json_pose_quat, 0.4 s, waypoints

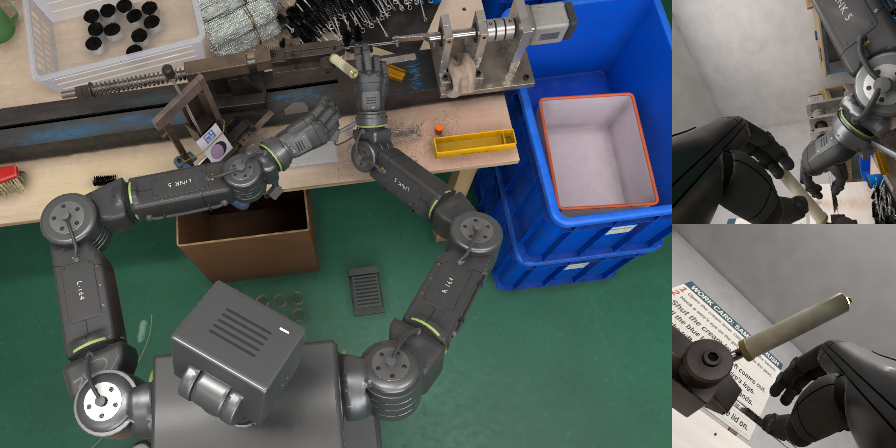R 733 -244 934, 100 -2 -1, 1 -4 100, 16, tips 13 26 105, 20 53 105, 6 54 105, -8 34 55, -17 33 50. L 587 -156 964, 88 -29 -38, 13 91 -40, 26, tips 13 -20 104, 18 -58 105, 3 -59 106, -10 -59 102, -23 -61 92. Base. Camera 0 -175 1983, 34 1 -94, -8 -100 -4
{"right": {"position": [0.733, -0.244, 0.934], "rotation": [0.492, 0.516, 0.489, 0.502], "gripper": 0.016, "thumb": [0.013, 0.026, 0.105], "index": [0.020, 0.053, 0.105], "middle": [0.006, 0.054, 0.105], "ring": [-0.008, 0.034, 0.055], "little": [-0.017, 0.033, 0.050]}, "left": {"position": [0.587, -0.156, 0.964], "rotation": [0.516, -0.049, 0.829, -0.208], "gripper": 0.026, "thumb": [0.013, -0.020, 0.104], "index": [0.018, -0.058, 0.105], "middle": [0.003, -0.059, 0.106], "ring": [-0.010, -0.059, 0.102], "little": [-0.023, -0.061, 0.092]}, "base": [0.000, 0.000, 0.000]}

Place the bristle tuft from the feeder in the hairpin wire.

{"right": {"position": [0.734, -0.246, 0.935], "gripper": 0.015, "thumb": [0.013, 0.025, 0.105], "middle": [0.006, 0.053, 0.105]}, "left": {"position": [0.587, -0.155, 0.964], "gripper": 0.027, "thumb": [0.013, -0.020, 0.105], "little": [-0.023, -0.062, 0.092]}}
